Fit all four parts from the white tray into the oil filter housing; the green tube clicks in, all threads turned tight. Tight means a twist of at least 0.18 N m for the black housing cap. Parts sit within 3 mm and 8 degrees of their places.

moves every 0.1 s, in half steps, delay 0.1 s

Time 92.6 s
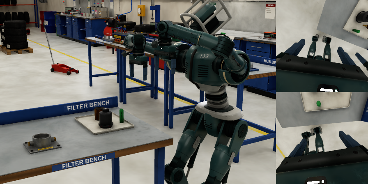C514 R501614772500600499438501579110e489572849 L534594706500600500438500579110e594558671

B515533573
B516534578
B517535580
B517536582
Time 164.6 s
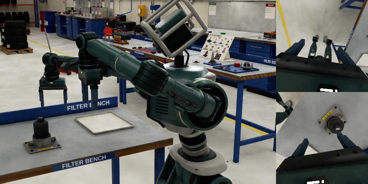C514 R401625676500600500400500500096e458589722 L457594564500600500463500593110e507558512

hold
hold
hold
hold
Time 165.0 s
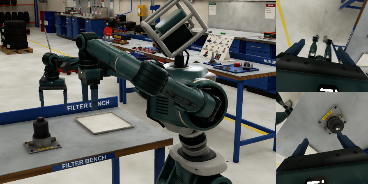C514 R401625676500600500400500500096e458589722 L457594564500600500463500593110e507558512

done
